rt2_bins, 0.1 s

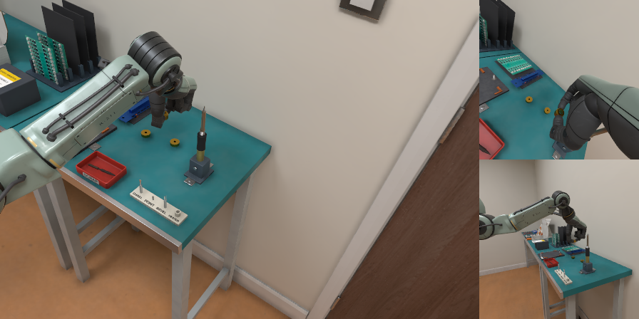R 621 -206 145, 1 10 -100, 100 -5 1, 6, tips 22 37 129, 24 72 131, 8 53 79, -13 49 71. Camera -31 -483 702, 72 10 -69, 25 -96 13

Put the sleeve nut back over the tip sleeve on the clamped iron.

0 128 124 146 128 128 128 255 128 128 128 128 128 128 128 128 128 128 128 128
